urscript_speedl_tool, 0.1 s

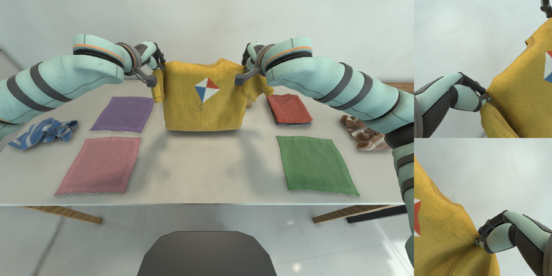R 120 239 443, -4 85 52, -7 -52 85, 0, tips 14 38 102, 19 46 105, 4 45 104. L -142 238 442, 13 85 51, -21 52 -83, 0, tips 18 -44 101, 18 -53 107, 4 -32 98. Base. Head 0 45. Camera 558, 0 80 60, 100 0 0

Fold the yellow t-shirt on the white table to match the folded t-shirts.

speedl(in_tool([-0.013, 0.152, -0.040, -0.05, 0.05, -0.10]), a=5) # right
rq_move(255) # right
set_thumb([0.000, 0.000, 0.000]) # right
set_index([0.000, 0.000, 0.000]) # right
set_middle([0.000, 0.000, 0.000]) # right
speedl(in_tool([-0.032, -0.145, -0.043, 0.05, 0.11, 0.21]), a=5) # left
rq_move(255) # left
set_thumb([0.000, 0.000, 0.000]) # left
set_index([0.000, 0.000, 0.000]) # left
set_middle([0.000, 0.000, 0.000]) # left
set_base([0.000, 0.000, 0.00])
set_head([0.00, 0.00])
